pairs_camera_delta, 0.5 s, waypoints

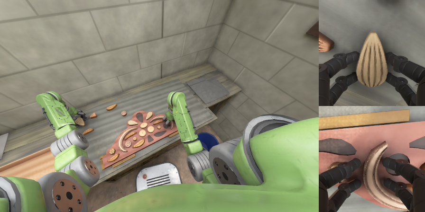R 84 111 747, -1 57 82, -91 33 -24, 31, tips 18 -23 146, 18 23 146, -18 26 146, -18 -25 146. L -576 108 764, 0 56 83, -57 68 -46, 35, tips 19 26 145, 18 -25 146, -18 -28 146, -18 29 146. Base. Camera 731, 0 -56 -83

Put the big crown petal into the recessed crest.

R: position x=+0 y=-20 z=-29 rotation rx=+0.0 ry=+0.0 rz=+0.1 grip=+2 thumb thumb_x=+0 thumb_y=-1 thumb_z=+0 index index_x=+0 index_y=+1 index_z=+0 middle middle_x=+0 middle_y=-2 middle_z=+0 ring ring_x=+0 ring_y=+1 ring_z=+0 | L: position x=+22 y=-26 z=-35 rotation rx=+0.0 ry=+0.5 rz=+0.8 grip=-15 thumb thumb_x=+0 thumb_y=-8 thumb_z=-2 index index_x=+0 index_y=+11 index_z=-3 middle middle_x=+0 middle_y=+15 middle_z=-4 ring ring_x=+0 ring_y=-17 ring_z=-5 | base forward=+0 left=+0 turn_left=+0.0
